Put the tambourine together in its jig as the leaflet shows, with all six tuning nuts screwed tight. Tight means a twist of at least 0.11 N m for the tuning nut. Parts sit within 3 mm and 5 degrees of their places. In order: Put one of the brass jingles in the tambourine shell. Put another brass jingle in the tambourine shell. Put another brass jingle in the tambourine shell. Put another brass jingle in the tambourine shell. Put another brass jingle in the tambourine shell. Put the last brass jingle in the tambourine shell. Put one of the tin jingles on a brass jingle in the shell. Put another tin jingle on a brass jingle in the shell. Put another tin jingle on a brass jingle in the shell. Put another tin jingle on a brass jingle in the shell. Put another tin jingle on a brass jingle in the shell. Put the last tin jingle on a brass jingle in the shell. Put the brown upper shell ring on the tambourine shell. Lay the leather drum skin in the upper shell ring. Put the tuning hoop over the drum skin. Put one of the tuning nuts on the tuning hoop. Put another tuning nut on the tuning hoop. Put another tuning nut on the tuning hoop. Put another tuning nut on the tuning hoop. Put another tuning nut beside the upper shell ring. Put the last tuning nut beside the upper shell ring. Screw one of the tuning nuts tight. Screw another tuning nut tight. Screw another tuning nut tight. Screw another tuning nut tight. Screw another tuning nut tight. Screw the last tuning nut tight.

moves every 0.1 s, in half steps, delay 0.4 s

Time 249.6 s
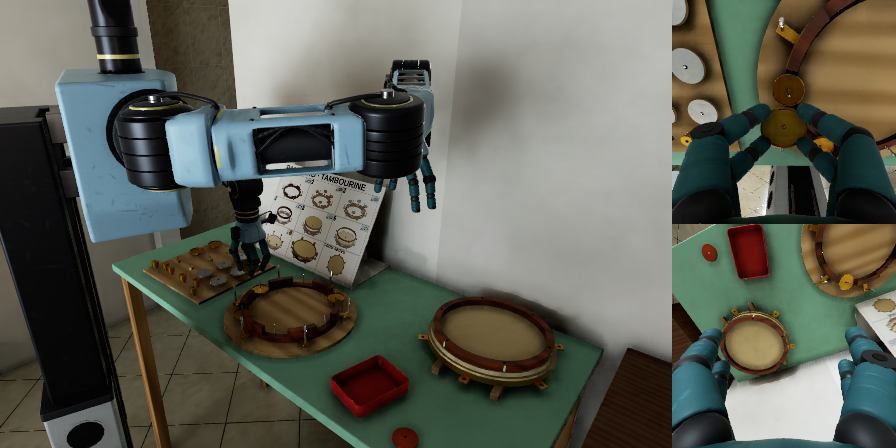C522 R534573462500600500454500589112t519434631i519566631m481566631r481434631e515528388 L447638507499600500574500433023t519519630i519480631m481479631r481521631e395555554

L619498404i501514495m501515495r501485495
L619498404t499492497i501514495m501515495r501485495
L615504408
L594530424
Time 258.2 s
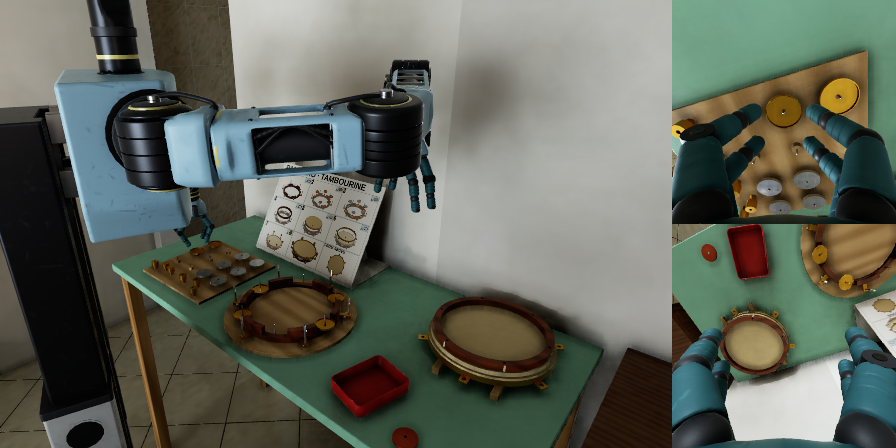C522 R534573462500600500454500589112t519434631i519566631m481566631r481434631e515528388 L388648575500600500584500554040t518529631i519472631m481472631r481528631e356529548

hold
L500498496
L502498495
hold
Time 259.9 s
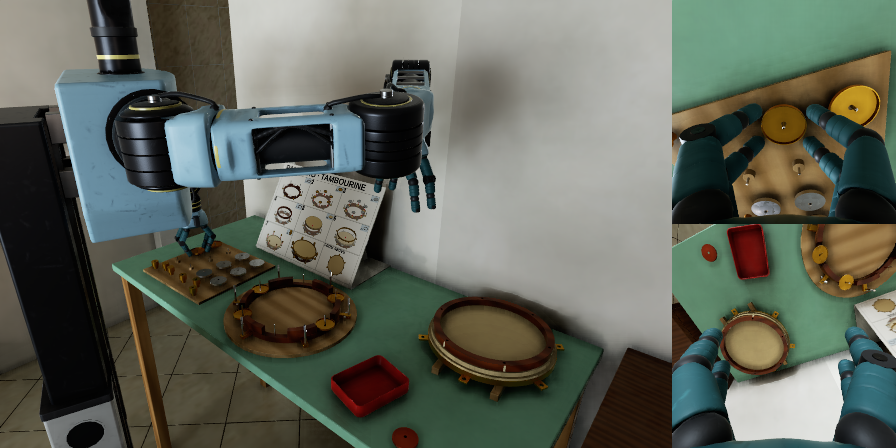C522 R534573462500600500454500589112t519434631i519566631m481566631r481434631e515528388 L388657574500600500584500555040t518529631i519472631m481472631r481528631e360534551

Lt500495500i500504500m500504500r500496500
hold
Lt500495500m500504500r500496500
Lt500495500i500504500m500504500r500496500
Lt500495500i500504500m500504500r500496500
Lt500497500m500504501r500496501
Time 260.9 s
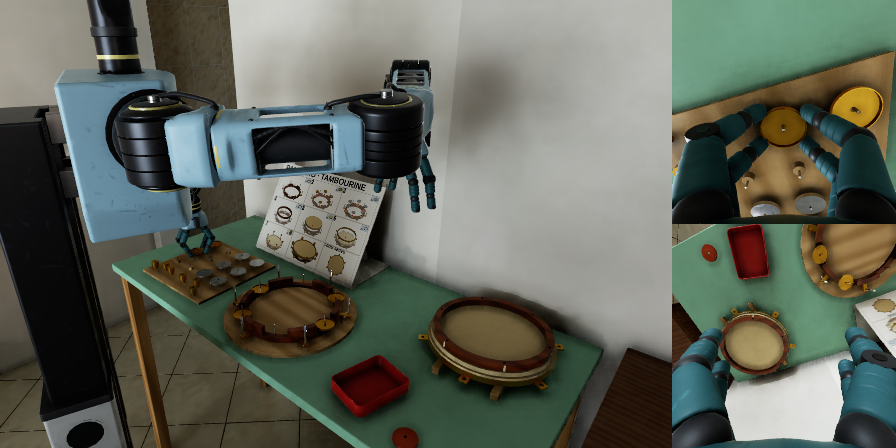C522 R534573462500600500454500589112t519434631i519566631m481566631r481434631e515528388 L388657574500600500584500555030t518522631i519476631m481477631r481523631e361534551

L499496498t500489497i500516495m500516494r500485495
L498476496t500491497i500513496m500512496r500488496
L500450496t500493498i500510497m500510497r500491497
L504416494500496500500
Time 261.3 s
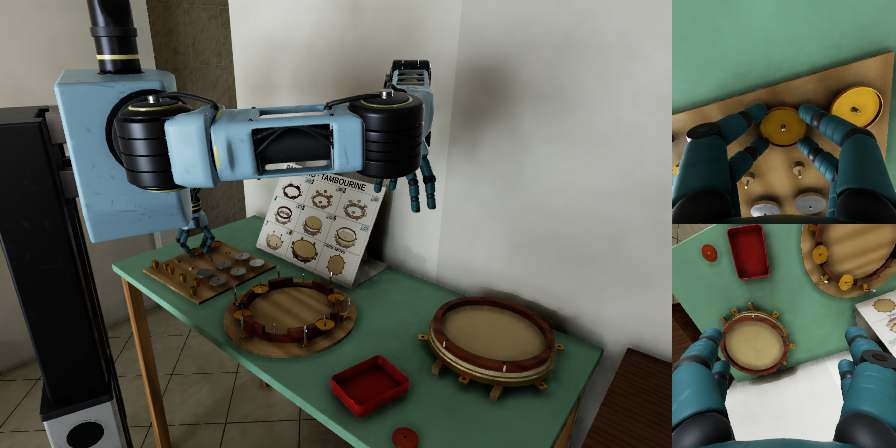C522 R534573462500600500454500589112t519434631i519566631m481566631r481434631e515528388 L388657574500600500584500555028t518521631i519477631m481478631r481522630e361534551

L512394489500490500500i500511497m500511497r500490497
L542404472500482500500t500492497i500513496m500513496r500488496
L575428453500478500500t500491498i500515496m500514496r500486496
L603458437498474501500t499490497i500516495m500515495r500485495
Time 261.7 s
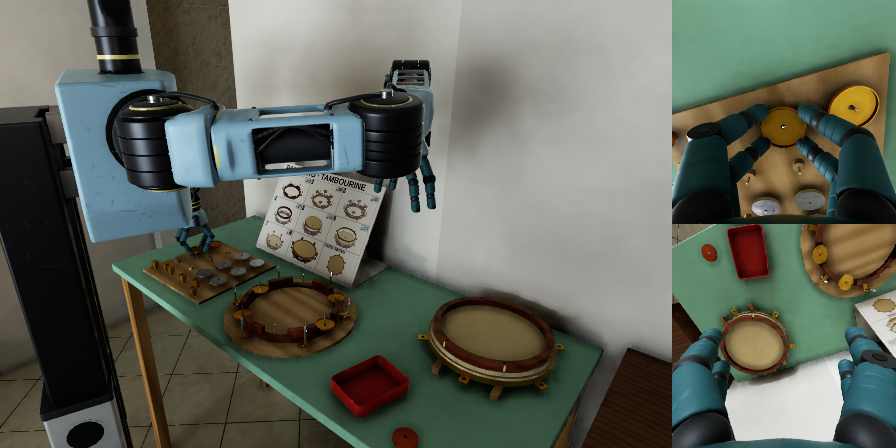C522 R534573462500600500454500589112t519434631i519566631m481566631r481434631e515528388 L388655574500600500584500555026t519520630i519478630m481479630r481521630e359533550

L619480429498472501500
L623492424500470500500
L624496422500470500500
L624496422499470498500
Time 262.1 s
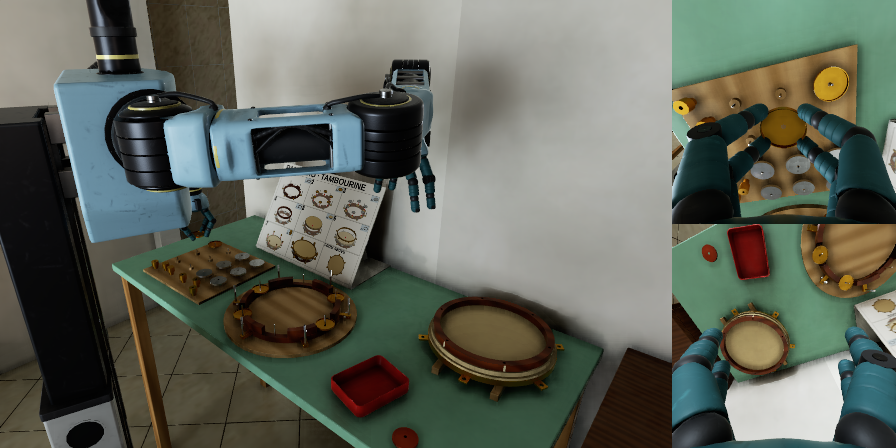C522 R534572462500600500454500589112t519434631i519566631m481566631r481434631e515528388 L393640571500600501580500561026t519520630i519478630m481479630r481521630e354524546

L624496422499470498500
L624496422499470498500
L624498422499470498500e587564526
L624498422502470499500
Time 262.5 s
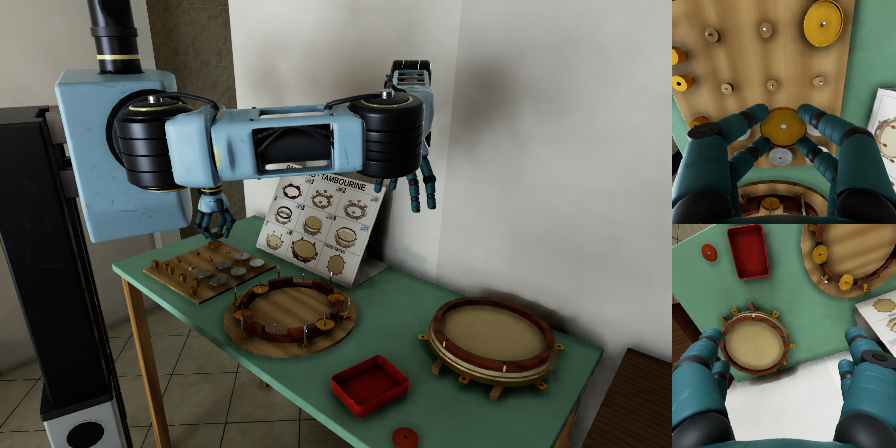C522 R534573462500600500454500589112t519434631i519566631m481566631r481434631e515528388 L411638561499600500569501572026t519520630i519478631m481479630r481521630e358529550

L625498423502472499500
L625496423502472499500
L624496422499472498500
L624496422499470498500
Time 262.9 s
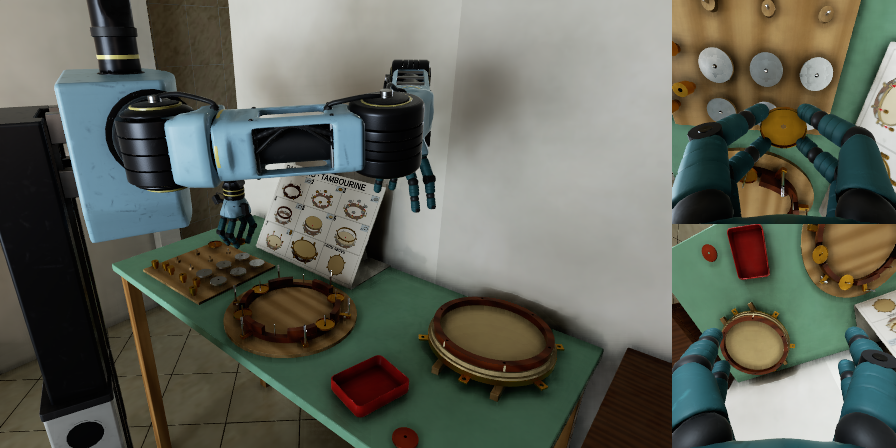C522 R534573462500600500454500589112t519434631i519566631m481566631r481434631e515528388 L430638549500600499557501582025t519520630i519478630m481479630r481521630e368539554

L624498422499470498500
L624500422500470500500
L619506424502472499500
L596530438502476499500
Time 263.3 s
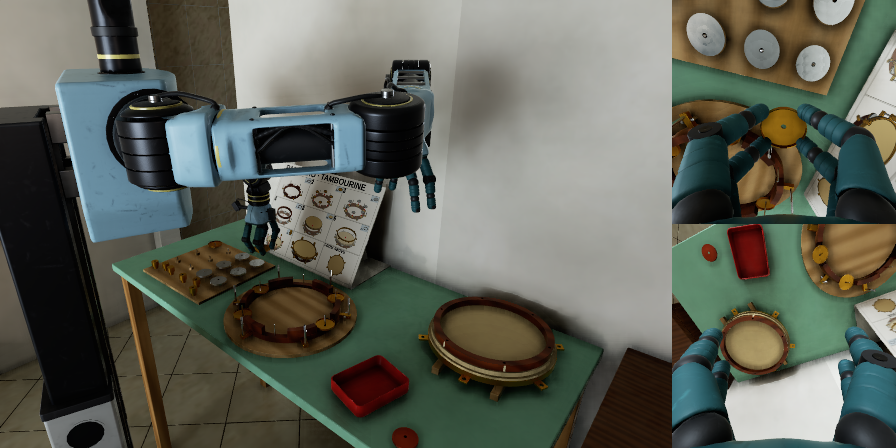C522 R534573462500600500454500589112t519434631i519566631m481566631r481434631e515528388 L450638538500600500544500590025t519520630i519478630m481479630r481521630e384548556

L567552455501482497500
L536552473
L513534487499494498500
hold
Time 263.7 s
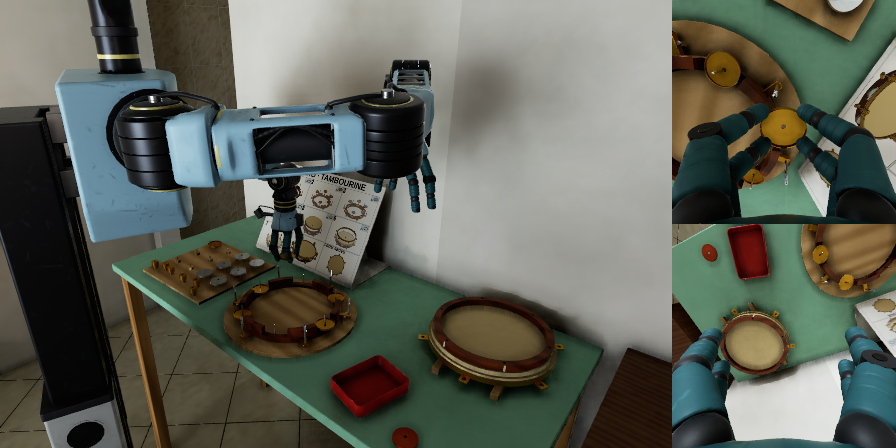C522 R534573462500600500454500589112t519434631i519566631m481566631r481434631e515528388 L469639526499600499529501596025t519520630i519478630m481479630r481520630e402557553

Lt499493498i501513496m501512496r501489497
Lt499494499i501510497m501510497r501492498
L500500500502500499500i501510497m501510497r501492498
Li501510497m501509497r501491498
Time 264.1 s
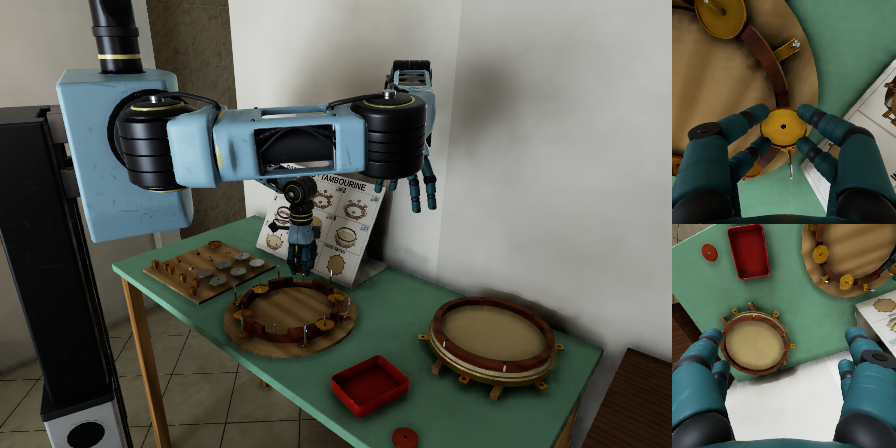C522 R534573462500600500454500589112t519434631i519566631m481566631r481434631e515528388 L478645521500600500521500598025t519520630i519478630m481479630r481520630e411562548

Li501510497m501509497r501491497
hold
hold
hold
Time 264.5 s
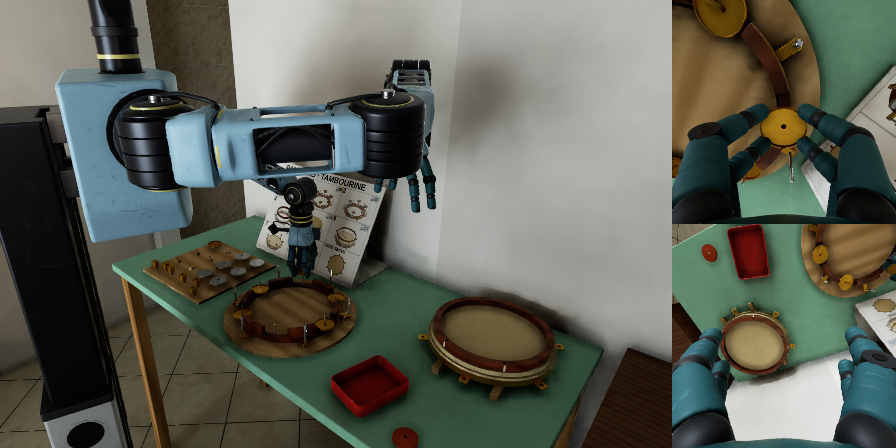C522 R534573462500600500454500589112t519434631i519566631m481566631r481434631e515528388 L478646521500600499521501598026t519520631i519478630m481479630r481521630e412563548

L497498499
L496498500
Li501510497m501509497r501491497
Li501510497m501509497r501491497
Li501510497m501509498r501491498
Li501510497m501509498r501491498
Li501510497m501509498r501491498
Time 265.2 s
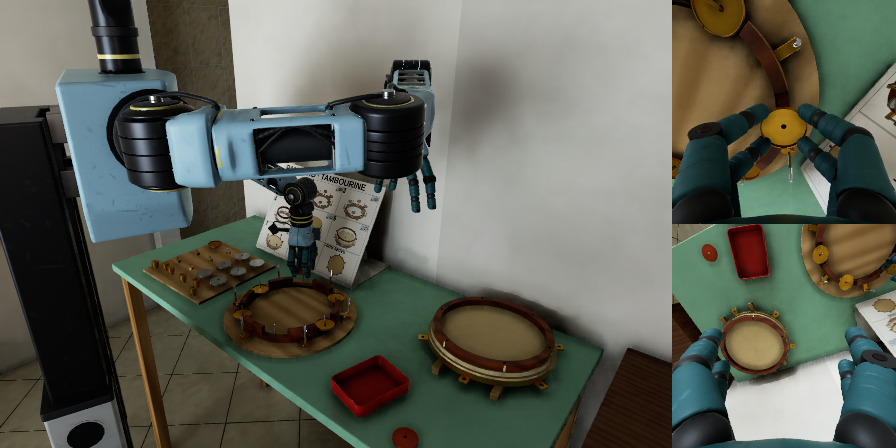C522 R534573462500600500454500589112t519434631i519566631m481566631r481434631e515528388 L478646521500600500521500598026t519520631i519478630m481479630r481521630e412563548

Li501510497m501509497r501491497
L499500498i501510497m501509497r501491497
L499502498i501510497m501509497r501491497
L499504498i501510497m501509497r501491497
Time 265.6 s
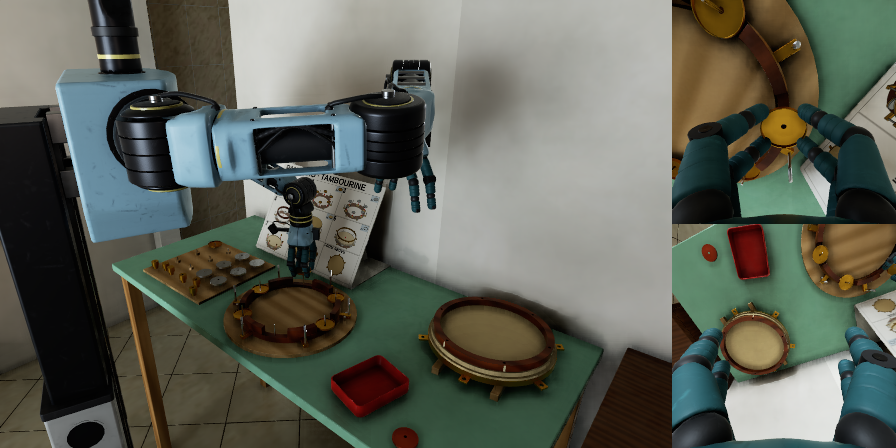C522 R534573462500600500454500589112t519434631i519566631m481566631r481434631e515528388 L477646521500600500521500598026t519520631i519478630m481479631r481521631e411563548

L499508498i501510497m501509497r501491497
L499512498i501510497m501509497r501491497
L499514498i502510497m502509497r502491497
L499514498i502510497m502509497r502491497
L499514498500500500500i502510497m502509497r502491497
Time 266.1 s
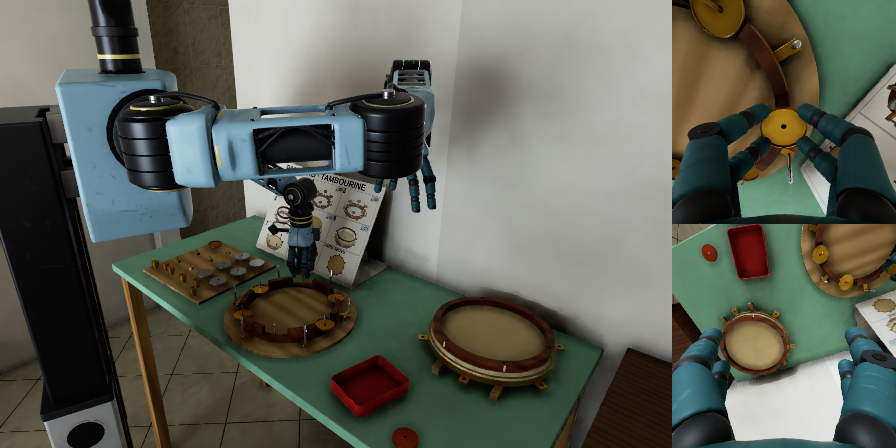C522 R534573462500600500454500589112t519434631i519566631m481566631r481434631e515528388 L477647521500600500521500598026t519520631i519478630m481479630r481521630e411563548

L497514499i502510497m502509497r502491497
L497516499i502510497m502509498r502491498
L497516499i502510497m502509498r502491498
L499516498i502510497m502509498r502491498
